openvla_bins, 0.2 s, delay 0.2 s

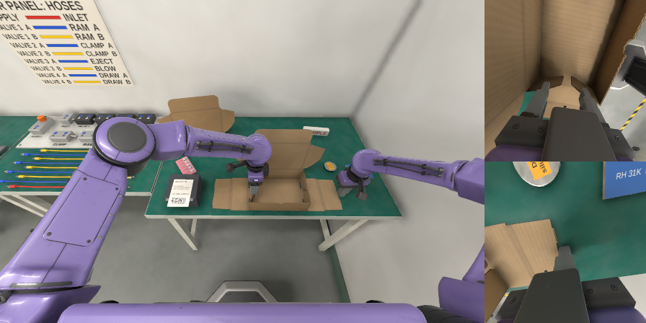R 409 127 771, 0 62 78, 100 0 -1, 0. L 44 85 724, 0 59 81, -1 81 -59, 60. Base. Head 0 52. Camera 699, 0 -62 -79

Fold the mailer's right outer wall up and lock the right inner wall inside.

127 123 122 128 122 133 0 128 128 128 128 128 128 163 128 128 128 128 128
